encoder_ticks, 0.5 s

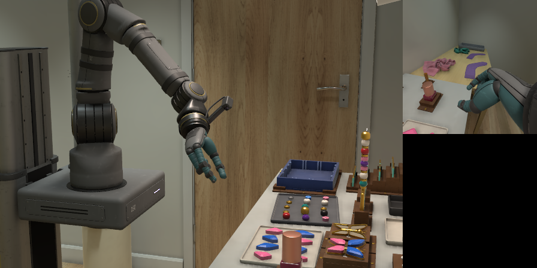R joints 63 -2 48 135 97 -37 -13, 430 -206 182, 60 -18 -78, -21 -98 6, 18, tips 12 18 104, 13 60 105, 5 37 62. Torso joints 538. Base. Camera 717 -1261 466, -28 94 -18, 96 29 0
2761,2025,2593,3580,3149,1626,1902,18,12,18,104,13,60,105,5,37,62,538,0,0,2048

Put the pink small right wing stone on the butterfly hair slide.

2668,2387,2576,3485,2858,1482,2044,18,12,18,104,12,60,105,5,37,63,539,0,0,2048
